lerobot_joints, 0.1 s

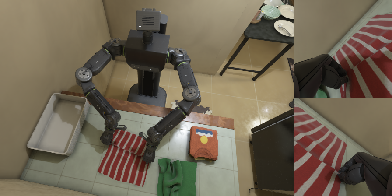R joints 97 25 -110 83 57 -67 88, 648 -122 875, 4 -1 -100, 95 -31 4, 0, tips 12 41 102, 19 42 106, 4 34 103, -10 38 102, -23 40 91. L joints 98 23 -115 69 71 -43 55, 697 120 876, 6 0 -100, -99 10 -6, 0, tips 11 -35 103, 18 -43 106, 2 -43 107, -11 -38 102, -23 -40 92. Torso joints 643. Base. Camera 826 125 1909, -46 -7 -89, -19 98 2
{"right_j1.pos": 96.8, "right_j2.pos": 25.3, "right_j3.pos": -110.2, "right_j4.pos": 82.9, "right_j5.pos": 57.1, "right_j6.pos": -66.7, "right_j7.pos": 87.8, "right_grip.pos": 0, "right_thumb_x.pos": 12.3, "right_thumb_y.pos": 41.1, "right_thumb_z.pos": 102.3, "right_index_x.pos": 18.6, "right_index_y.pos": 42.3, "right_index_z.pos": 105.6, "right_middle_x.pos": 3.7, "right_middle_y.pos": 34.1, "right_middle_z.pos": 103.3, "right_ring_x.pos": -10.1, "right_ring_y.pos": 38.3, "right_ring_z.pos": 102.3, "right_little_x.pos": -22.8, "right_little_y.pos": 40.1, "right_little_z.pos": 91.2, "left_j1.pos": 97.5, "left_j2.pos": 23.4, "left_j3.pos": -114.8, "left_j4.pos": 68.8, "left_j5.pos": 71.2, "left_j6.pos": -43.0, "left_j7.pos": 54.5, "left_grip.pos": 0, "left_thumb_x.pos": 10.7, "left_thumb_y.pos": -34.9, "left_thumb_z.pos": 103.3, "left_index_x.pos": 17.5, "left_index_y.pos": -42.6, "left_index_z.pos": 105.6, "left_middle_x.pos": 2.1, "left_middle_y.pos": -43.3, "left_middle_z.pos": 106.6, "left_ring_x.pos": -10.6, "left_ring_y.pos": -37.9, "left_ring_z.pos": 102.5, "left_little_x.pos": -22.8, "left_little_y.pos": -40.3, "left_little_z.pos": 92.1, "t1.pos": 642.6, "forward.pos": 0.0, "left.pos": 0.0, "turn_left.pos": 0.0}

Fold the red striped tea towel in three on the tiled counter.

{"right_j1.pos": 97.0, "right_j2.pos": 25.3, "right_j3.pos": -110.1, "right_j4.pos": 83.0, "right_j5.pos": 57.2, "right_j6.pos": -66.9, "right_j7.pos": 87.7, "right_grip.pos": 0, "right_thumb_x.pos": 18.0, "right_thumb_y.pos": 68.8, "right_thumb_z.pos": 84.0, "right_index_x.pos": 15.0, "right_index_y.pos": 20.5, "right_index_z.pos": 94.2, "right_middle_x.pos": 4.7, "right_middle_y.pos": 28.6, "right_middle_z.pos": 99.6, "right_ring_x.pos": -10.1, "right_ring_y.pos": 38.7, "right_ring_z.pos": 102.3, "right_little_x.pos": -22.8, "right_little_y.pos": 40.1, "right_little_z.pos": 91.2, "left_j1.pos": 97.8, "left_j2.pos": 23.6, "left_j3.pos": -114.7, "left_j4.pos": 69.2, "left_j5.pos": 71.3, "left_j6.pos": -43.2, "left_j7.pos": 54.5, "left_grip.pos": 0, "left_thumb_x.pos": 17.6, "left_thumb_y.pos": -67.3, "left_thumb_z.pos": 83.1, "left_index_x.pos": 15.5, "left_index_y.pos": -20.9, "left_index_z.pos": 94.4, "left_middle_x.pos": 4.1, "left_middle_y.pos": -29.6, "left_middle_z.pos": 98.8, "left_ring_x.pos": -10.6, "left_ring_y.pos": -37.9, "left_ring_z.pos": 102.4, "left_little_x.pos": -22.7, "left_little_y.pos": -40.3, "left_little_z.pos": 92.1, "t1.pos": 642.5, "forward.pos": -0.1, "left.pos": 0.0, "turn_left.pos": 0.0}
